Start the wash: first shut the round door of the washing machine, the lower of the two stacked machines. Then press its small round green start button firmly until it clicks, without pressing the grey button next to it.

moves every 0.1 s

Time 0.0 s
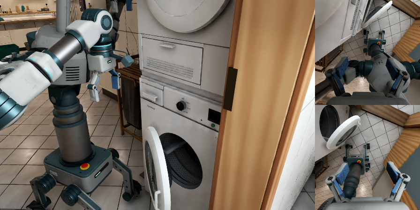C526 R457572411500600500458500409096e410552356 L461515498500600499457499410096e454485575

R499499501500500500460 L499499501
R501505501502501499460e496503498
R504516502505503497460e489508495
R507529504509506495460e483519493
R509540505512508493460e478529492
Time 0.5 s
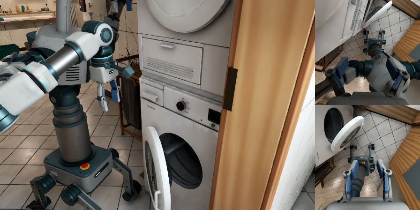C526 R459581412505599510453511412043e405555354 L461515498500600499457499410096e454485575

R510547505513509492460e473533492
R510550504514510492466
R510549504515510491500
R509550505515510491500
R509550504514510491500
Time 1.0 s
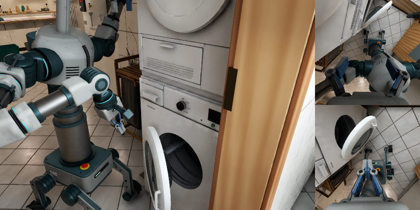C526 R465609415522592533442539429000e390572351 L461515498500600499457499410096e455485575

R510551504514510491500
R510551505515510491500
R510551505515510491500
R511551505514511491500e483521506
R513551505514511491500
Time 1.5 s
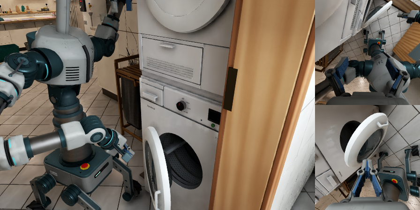C526 R470637417542576550438564454000e377585353 L461515498500600499457499410096e455485575

R515549506514510491500
R516547508514510492500
R515539509512509493500
R514529508509507494500
R510516505505505496500
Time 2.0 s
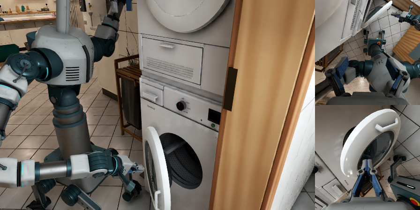C526 R478658421557558557442578479000e376599359 L461515498500600499457499410096e455485575

R504506503
hold
hold
hold
hold
R500498502
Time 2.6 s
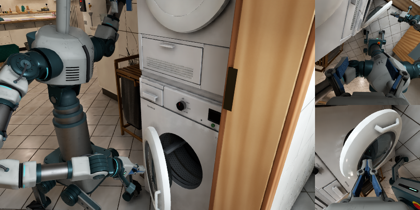C526 R479659422559558557442579480000e377601360 L461515498500600499457499410096e455485574

R500497502
hold
hold
R501498501
R509498504
R519498506
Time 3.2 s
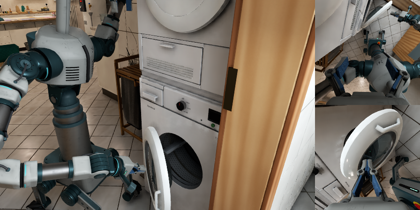C526 R480658422559558557442579480000e378601361 L461515498500600499457499410096e455485574

R525498507
R526498507
R529498507
R533497507
R537498510
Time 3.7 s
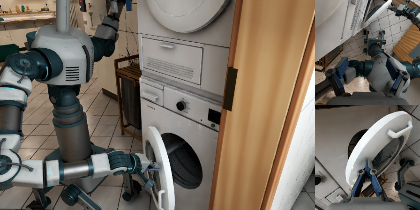C526 R496658426558558557442579480000e391606366 L461515498500600499457499410096e455485574

R540498512
R540498514
R539497516e538503519
R537498518e537502521
R535498519e535502523
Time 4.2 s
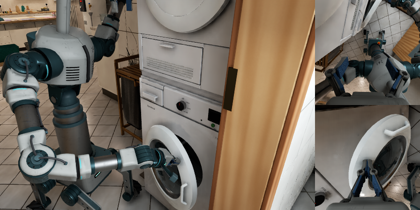C526 R517658434558558557442579480000e411609376 L461515498500600499457499410096e454485575

R530498518e530501522
R524498515500501499500e524501519
R519498513
R515498512
R512497511
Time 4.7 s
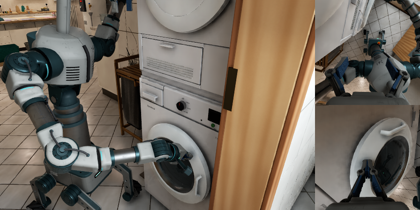C526 R530658443559557557442579480000e423610385 L461515498500600499457499410096e454485575

R510498509
R505499505
hold
R503499503
hold
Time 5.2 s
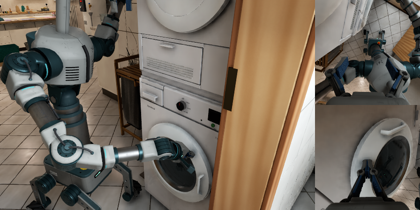C526 R531658445559557557442579480000e425609387 L460515498500600499457499410096e454485575

R502498502
R497493496502501499500
R492486489504501497500
R489477482508501495500
R491466478513501492500
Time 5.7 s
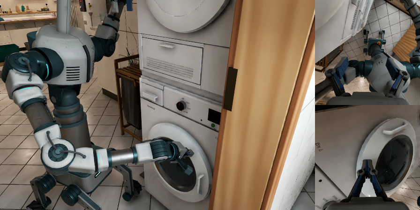C526 R529651439562549561446583488000e420610383 L461515498500600499457499410096e455485575

R497460479515501490500
R504457482516501490500
R509456487516501490500
R512456490516501490500
R515457495516501490500
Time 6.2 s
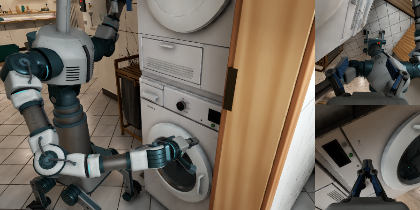C526 R533630431570519569461591514000e415614383 L461515498500600499457499410096e454485575

R518460498515501490500
R516469502512501492500
R512478504509501494500
R507488503505501497500
R502495501
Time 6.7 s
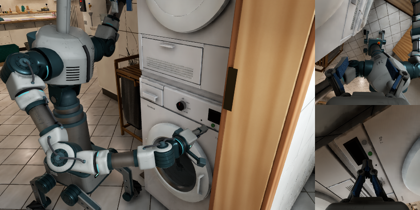C526 R540618432571500570470591530000e421617391 L461515498500600499457499410096e454485575

hold
hold
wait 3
R498498499
hold
R499498500
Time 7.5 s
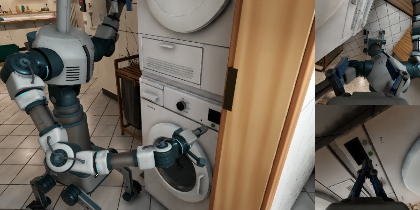C526 R540618431572500570470591530000e421617391 L461515498500600499457499410096e454485575

hold
hold
R504502506
R509505511
R512505515
R513503515
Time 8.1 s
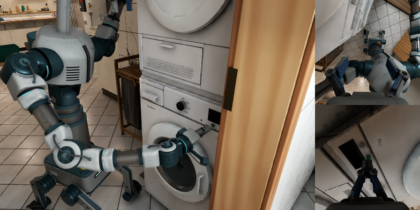C526 R544621436571500570470591530000e424617395 L461515498500600499457499410096e454485575

R511500513
R509499509
R507498507
R506498507
R506498506
